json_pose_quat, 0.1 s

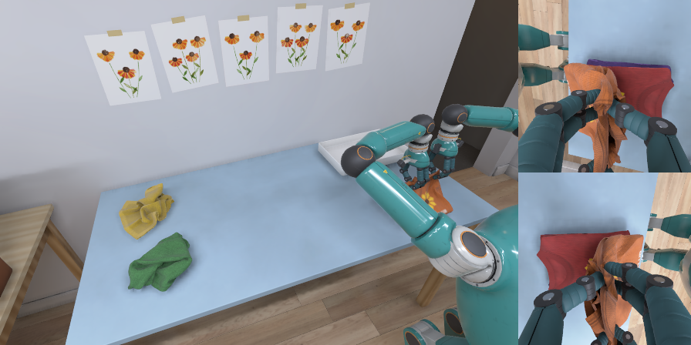R 428 -64 167, -13 6 -99, -99 -8 12, 0, tips 0 -6 141, 12 8 144, -12 8 144. L 416 55 164, -13 -6 -99, 99 8 -13, 1, tips 0 8 142, 12 -9 144, -12 -10 145. Base. Camera -162 794 843, 77 -21 -60, -31 -95 -6
{"right": {"position": [0.428, -0.064, 0.167], "rotation": [0.021, 0.733, -0.677, -0.068], "gripper": 0.000, "thumb": [0.000, -0.006, 0.141], "index": [0.012, 0.008, 0.144], "middle": [-0.012, 0.008, 0.144]}, "left": {"position": [0.416, 0.055, 0.164], "rotation": [0.027, -0.675, -0.734, 0.066], "gripper": 0.001, "thumb": [0.000, 0.008, 0.142], "index": [0.012, -0.009, 0.144], "middle": [-0.012, -0.010, 0.145]}, "base": [0.000, 0.000, 0.000]}

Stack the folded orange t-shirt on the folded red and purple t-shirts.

{"right": {"position": [0.443, -0.062, 0.155], "rotation": [0.032, 0.732, -0.677, -0.074], "thumb": [0.000, 0.016, 0.127], "index": [0.012, -0.012, 0.133], "middle": [-0.012, -0.012, 0.134]}, "left": {"position": [0.431, 0.056, 0.152], "rotation": [0.037, -0.675, -0.734, 0.072], "gripper": 0.000, "thumb": [0.000, -0.016, 0.127], "index": [0.012, 0.012, 0.133], "middle": [-0.012, 0.012, 0.134]}}
